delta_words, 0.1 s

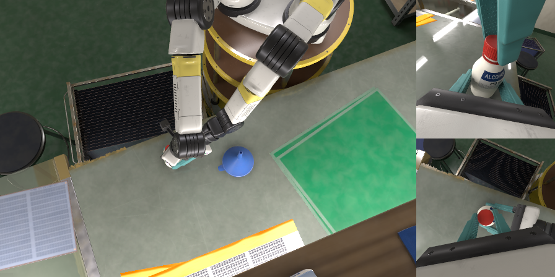R -122 1238 354, -28 94 21, 58 0 81, 36. L -124 1332 354, -77 53 -35, -42 -1 91, 63. Camera 1370, 0 95 30, 100 0 0

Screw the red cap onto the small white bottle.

R down 2 near 1 cw 25 close 10 L down 2 away 1 tipnear 1 close 11
